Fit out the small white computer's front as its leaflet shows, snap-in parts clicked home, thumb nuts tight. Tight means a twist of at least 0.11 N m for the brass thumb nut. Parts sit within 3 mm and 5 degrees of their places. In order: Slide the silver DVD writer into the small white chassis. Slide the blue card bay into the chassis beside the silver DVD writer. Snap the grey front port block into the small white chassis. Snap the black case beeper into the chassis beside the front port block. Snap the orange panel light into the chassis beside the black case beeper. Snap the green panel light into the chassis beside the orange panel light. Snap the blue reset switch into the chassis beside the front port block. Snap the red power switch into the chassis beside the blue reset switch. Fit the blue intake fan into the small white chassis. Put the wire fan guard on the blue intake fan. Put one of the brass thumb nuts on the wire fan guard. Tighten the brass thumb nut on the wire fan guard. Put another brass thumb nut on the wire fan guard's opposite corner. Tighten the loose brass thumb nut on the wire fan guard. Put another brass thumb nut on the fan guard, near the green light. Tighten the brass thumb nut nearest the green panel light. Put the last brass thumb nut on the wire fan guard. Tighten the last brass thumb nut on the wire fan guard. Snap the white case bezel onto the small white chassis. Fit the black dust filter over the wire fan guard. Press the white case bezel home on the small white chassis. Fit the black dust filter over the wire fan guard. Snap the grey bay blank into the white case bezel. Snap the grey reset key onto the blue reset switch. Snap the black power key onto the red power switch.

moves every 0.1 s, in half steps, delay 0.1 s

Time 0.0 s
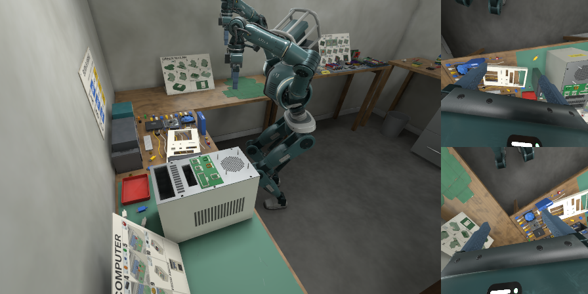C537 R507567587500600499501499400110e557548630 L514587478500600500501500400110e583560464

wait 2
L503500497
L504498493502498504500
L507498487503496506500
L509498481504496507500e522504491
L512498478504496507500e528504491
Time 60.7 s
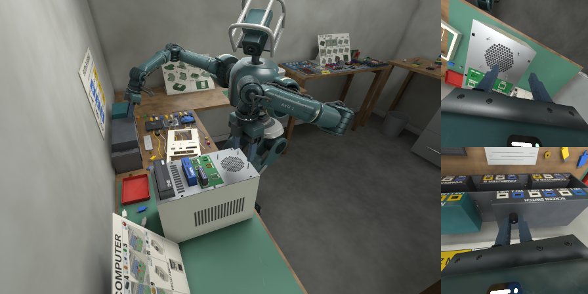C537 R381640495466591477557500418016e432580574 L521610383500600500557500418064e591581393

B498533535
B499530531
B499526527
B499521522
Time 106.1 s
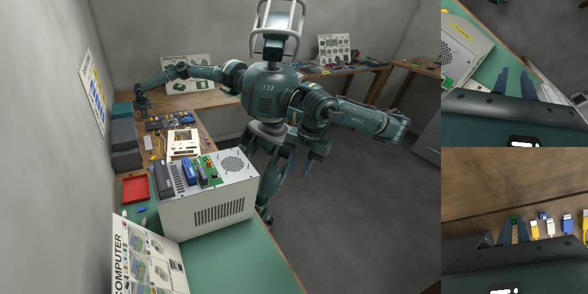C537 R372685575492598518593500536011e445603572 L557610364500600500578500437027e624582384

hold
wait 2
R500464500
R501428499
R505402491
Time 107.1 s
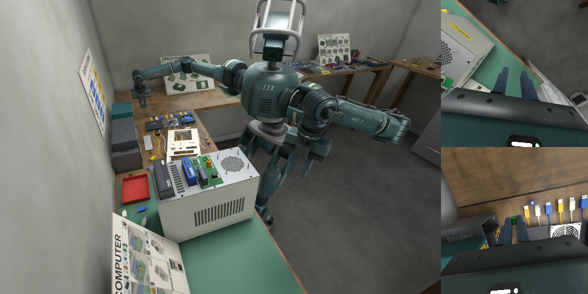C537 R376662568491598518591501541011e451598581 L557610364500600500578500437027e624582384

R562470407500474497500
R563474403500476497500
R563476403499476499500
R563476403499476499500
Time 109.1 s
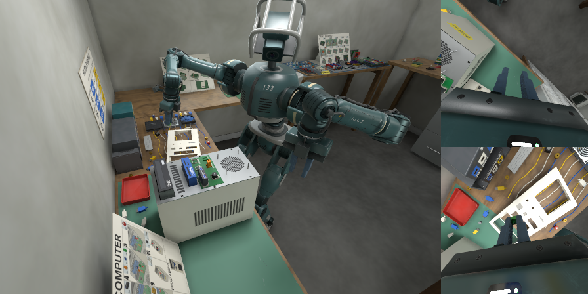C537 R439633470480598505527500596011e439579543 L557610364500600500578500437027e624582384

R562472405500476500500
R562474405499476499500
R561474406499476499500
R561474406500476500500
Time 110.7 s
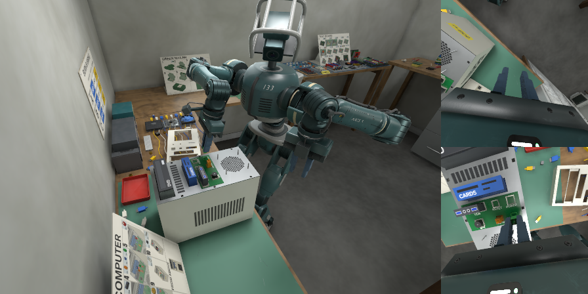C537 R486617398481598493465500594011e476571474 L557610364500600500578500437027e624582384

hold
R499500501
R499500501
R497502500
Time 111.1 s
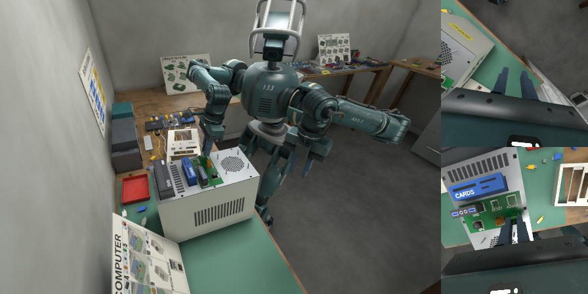C537 R486620398481598493465500594011e476573473 L557610364500600500578500437027e624582384

R499512501500498500500
R500524503
R499530501
R500530500501500499500
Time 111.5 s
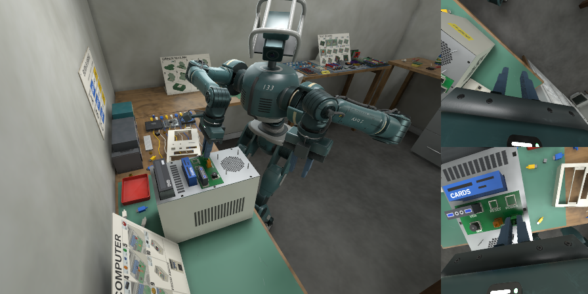C537 R485623398481598492464500593011e475574474 L557610364500600500578500437027e624582384

R499528499
R499536499
R499536499
R499534499
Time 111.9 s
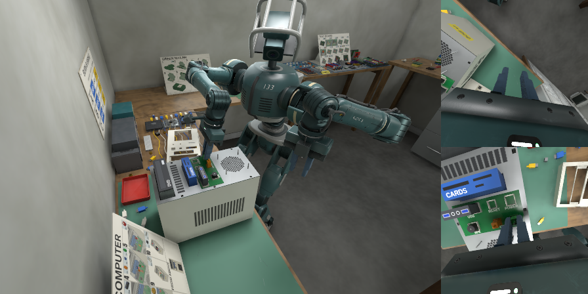C537 R486624398481598492464501593011e474575474 L557610364500600500578500437027e624582384

R499520499
R499504499
R499498499
R499494499
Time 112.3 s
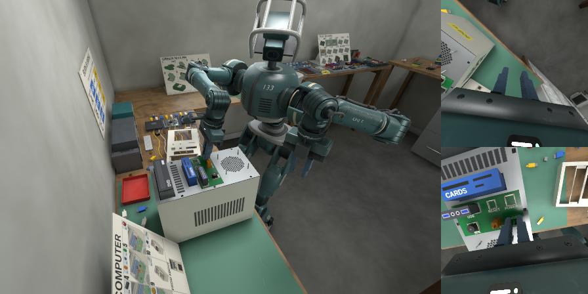C537 R486624398481598493464500593011e474575474 L557610364500600500578500437027e624582384

R499492499
hold
hold
R500500500500500500500
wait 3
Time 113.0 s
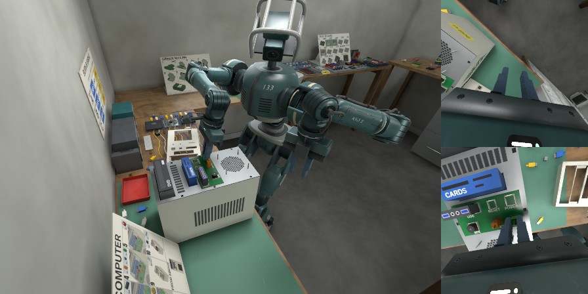C537 R486624398482598493464500593011e474575474 L557610364500600500578500437027e624582384

R500500500500500500510
R500500500500500500509
hold
hold
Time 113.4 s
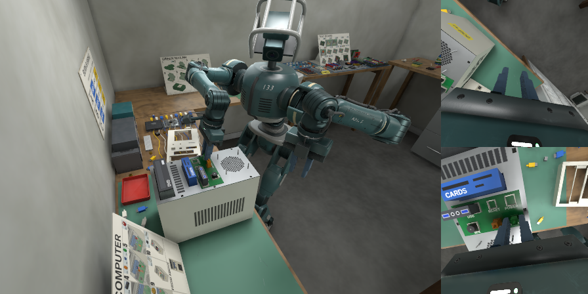C537 R486624398482598493464500593020e474575474 L557610364500600500578500437027e624582384

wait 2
R499468501499500501500
R495440506499500501509
R484440526500502500500
R471466552501502499500
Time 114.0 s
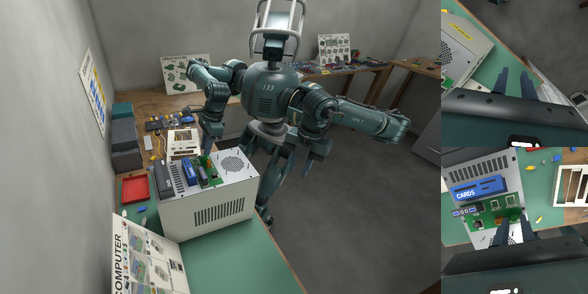C537 R485616399481598492464500593028e475572474 L557610364500600500578500437027e624582384

R456492576501502496500
R447512592
R445528599503502497500
R447534598503504497500
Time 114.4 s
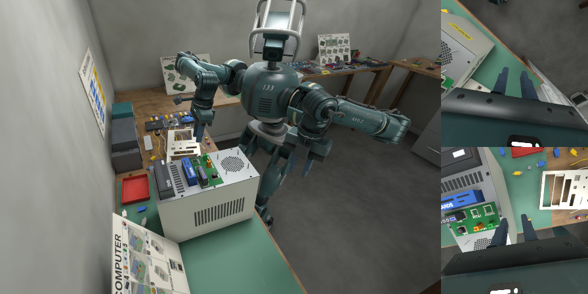C537 R476615416483598493465501594029e462569487 L557610364500600500578500437027e624582384

R448536597503504497500
R445536597501504496500
R447536598
R447536598503502497500
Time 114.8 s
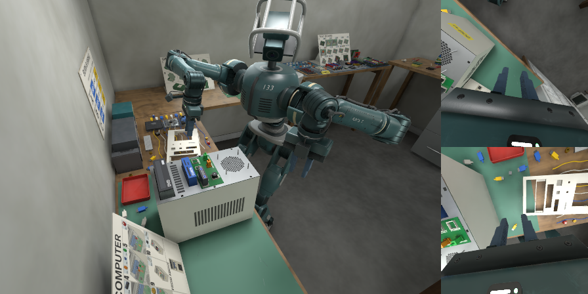C537 R465623436485599494467501595029e448572506 L557610364500600500578500437027e624582384

R447536598504502496500
R445536597
R445536597503504497500
R447534595503504497500e489526608
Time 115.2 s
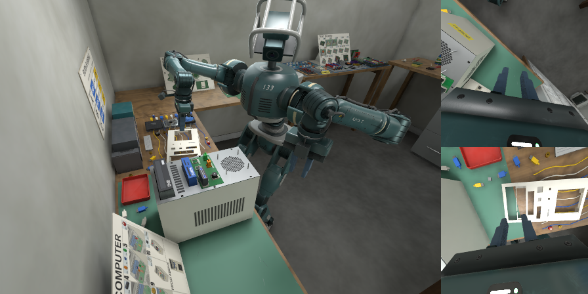C537 R454630456487599495468501595029e440578527 L557610364500600500578500437027e624582384

R447534595501504496500e499526606
R448534597
R448534597503502497500
R447534595503502497500
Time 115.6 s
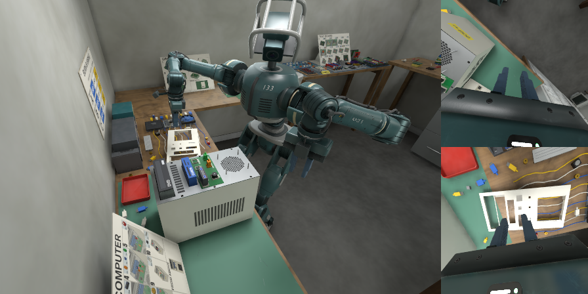C537 R443637476489599495471501596029e439584550 L557610364500600500578500437027e624582384

R445534597503502497500
R447536598503504497500
R448536597
R447534595500502497500
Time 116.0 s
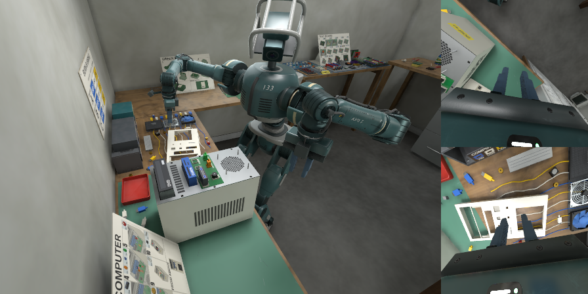C537 R432645496492600497473500596029e444592570 L557610364500600500578500437027e624582384

R447534595500502497500
R447532595501504496500
R447534595
R445534597501504499500
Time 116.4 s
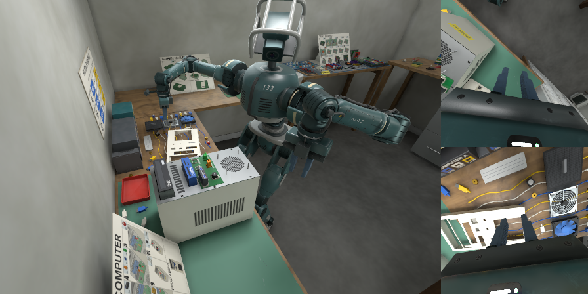C537 R421652516494600497475501597029e453598585 L557610364500600500578500437027e624582384

R448534597501504499500
R447532595503502497500
R447534595503502497500
R447534595e520510516
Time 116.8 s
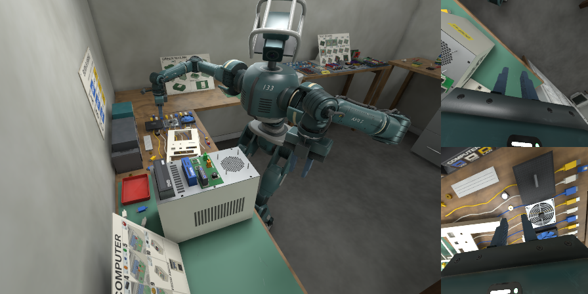C537 R410659536496600498476501597029e461601593 L557610364500600500578500437027e624582384

R447534595501504499500e517508511
R447532595500504497500e509506505
R447534595e499502499
R448536597501502499500
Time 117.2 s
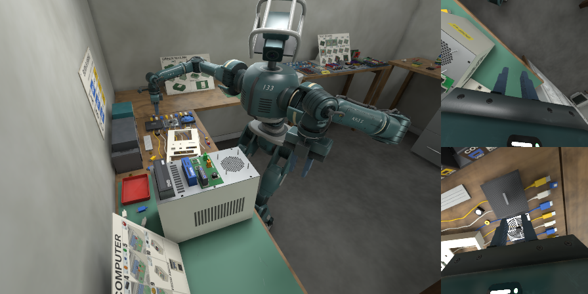C537 R400666556499600498478502598029e464602595 L557610364500600500578500437027e624582384

R447532595503504497500
R449530589
R457526572
R469520553
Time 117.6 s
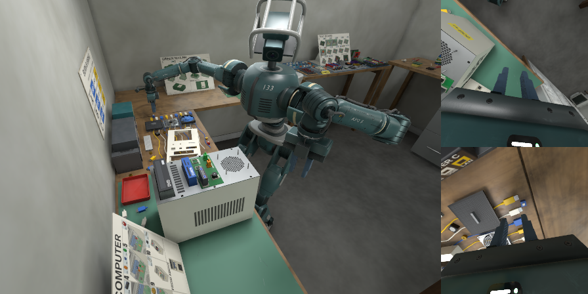C537 R389673576501600499480501598029e461601593 L557610364500600500578500437027e624582384

R483510527
hold
hold
R501498499500502500500
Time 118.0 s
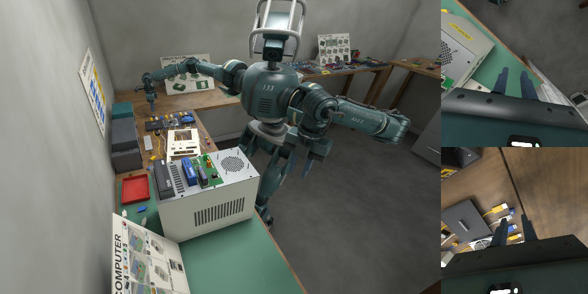C537 R386675581500600499480501598029e458601590 L557610364500600500578500437027e624582384

hold
R500500500
R499506499
R497528494501498499500
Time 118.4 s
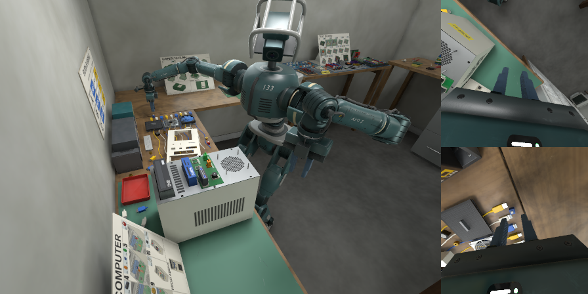C537 R386675581500600499481501598029e458601590 L557610364500600500578500437027e624582384

R495550490
R497556492501498499500
R498546496
R499526499 L500500500
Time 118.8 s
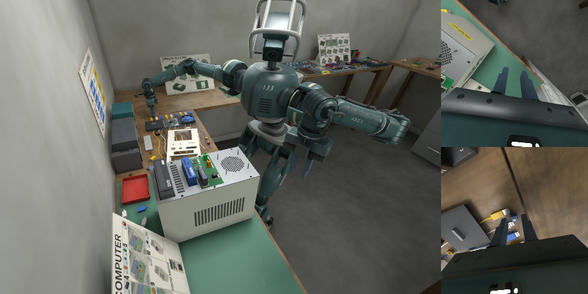C537 R386684579501600500480500598029e455602586 L557610364500600500578500437027e624582384

hold
R500512500500500500478
hold
hold
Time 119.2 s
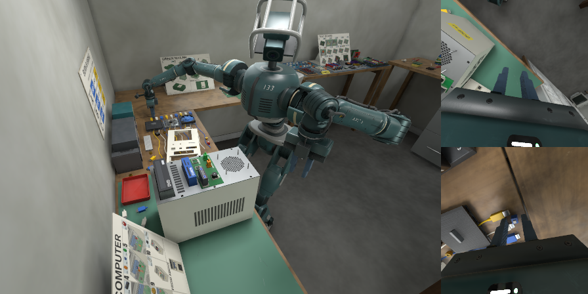C537 R385685579500600499480501598028e454602585 L557610364500600500578500437027e624582384

hold
hold
hold
hold
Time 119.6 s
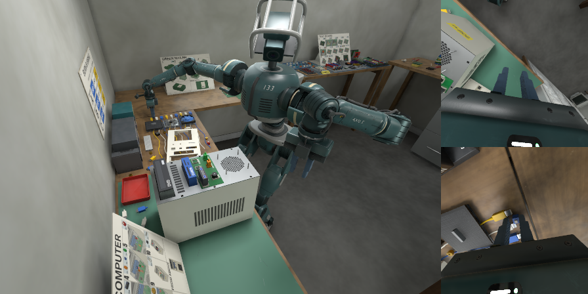C537 R386685578501600498479502598015e454602585 L557610364500600500578500437027e624582384

hold
R500510508
hold
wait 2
R502488507
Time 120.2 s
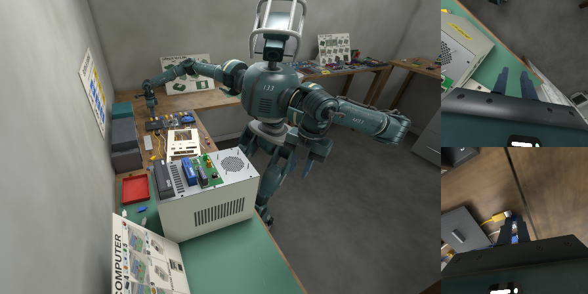C537 R385685578500600498480502598012e454602585 L557610364500600500578500437027e624582384

R502462507
R500436500
R501428499
R500448500
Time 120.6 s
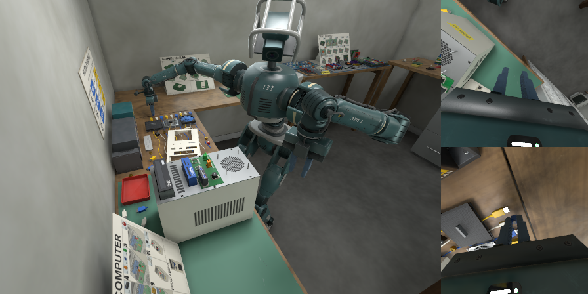C537 R386678579501600499480501598012e456601588 L557610364500600500578500437027e624582384

R500474500
hold
R500498500
hold
